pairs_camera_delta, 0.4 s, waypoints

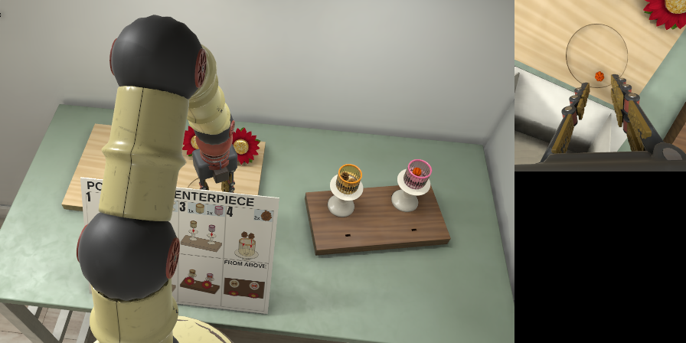R -101 56 1248, -4 54 84, 92 -30 24, 38. Base. Camera 1135, 2 -59 -81

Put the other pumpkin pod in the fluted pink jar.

position x=-6 y=+18 z=+40 rotation rx=+1.2 ry=-0.1 rz=+0.7 | base forward=+1 left=+0 turn_left=+0.0
